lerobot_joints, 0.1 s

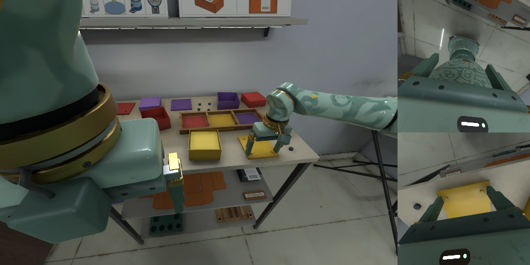R joints 108 63 -100 106 -121 101 -162, 496 -332 21, 0 0 -100, 10 99 0, 102. L joints 147 23 -89 127 164 -97 130, 281 51 227, 0 0 -100, 0 -100 0, 110. Torso joints 233. Base. Head -13 40. Camera 195 -19 416, 74 -17 -65, -22 -98 0
{"right_j1.pos": 107.8, "right_j2.pos": 62.9, "right_j3.pos": -100.3, "right_j4.pos": 106.3, "right_j5.pos": -120.7, "right_j6.pos": 100.9, "right_j7.pos": -162.2, "right_grip.pos": 93, "left_j1.pos": 147.5, "left_j2.pos": 23.1, "left_j3.pos": -89.4, "left_j4.pos": 126.6, "left_j5.pos": 163.8, "left_j6.pos": -97.1, "left_j7.pos": 129.5, "left_grip.pos": 100, "t1.pos": 232.7, "forward.pos": 0.0, "left.pos": 0.0, "turn_left.pos": 0.0, "pan.pos": -12.6, "tilt.pos": 40.2}

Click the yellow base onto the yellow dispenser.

{"right_j1.pos": 107.8, "right_j2.pos": 63.0, "right_j3.pos": -100.3, "right_j4.pos": 106.5, "right_j5.pos": -120.7, "right_j6.pos": 100.9, "right_j7.pos": -162.1, "right_grip.pos": 75, "left_j1.pos": 147.5, "left_j2.pos": 23.1, "left_j3.pos": -89.4, "left_j4.pos": 126.5, "left_j5.pos": 163.9, "left_j6.pos": -97.2, "left_j7.pos": 129.5, "left_grip.pos": 100, "t1.pos": 232.5, "forward.pos": 0.0, "left.pos": 0.0, "turn_left.pos": 0.0, "pan.pos": -12.6, "tilt.pos": 40.2}
